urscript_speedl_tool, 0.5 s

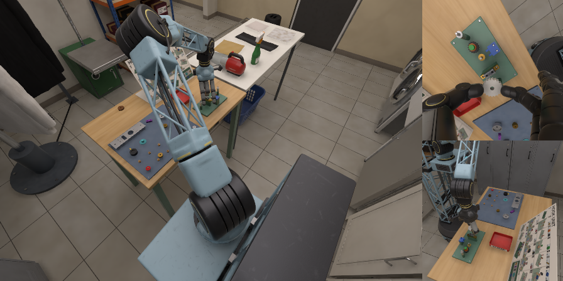R -36 743 918, 0 100 -1, 23 -1 -97, 31, tips 0 -29 158, 30 101 174, 0 26 160, -30 100 174. Base. Camera 863, 0 81 59, 100 0 0

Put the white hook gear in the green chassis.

speedl(in_tool([0.081, -0.061, 0.108, -0.01, 0.00, 0.08]), a=5)
rq_move(227)
set_thumb([0.000, 0.000, 0.000])
set_index([0.000, 0.000, 0.000])
set_middle([0.000, 0.000, 0.000])
set_ring([0.000, 0.000, 0.000])
set_base([0.000, 0.000, 0.000])
